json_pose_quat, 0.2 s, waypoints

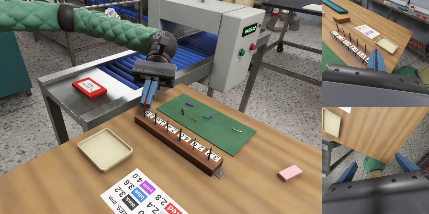R 620 -166 215, 0 0 -100, 0 -100 0, 110. L 842 142 58, -11 -93 -34, -99 12 0, 3. Camera 899 -299 365, -4 81 -58, 100 8 4
{"right": {"position": [0.620, -0.166, 0.215], "rotation": [0.001, 1.000, 0.000, -0.001], "gripper": 0.110}, "left": {"position": [0.842, 0.142, 0.058], "rotation": [0.429, 0.544, -0.613, 0.379], "gripper": 0.003}}

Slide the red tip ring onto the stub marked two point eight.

{"left": {"position": [0.842, 0.142, 0.054], "gripper": 0.000}}
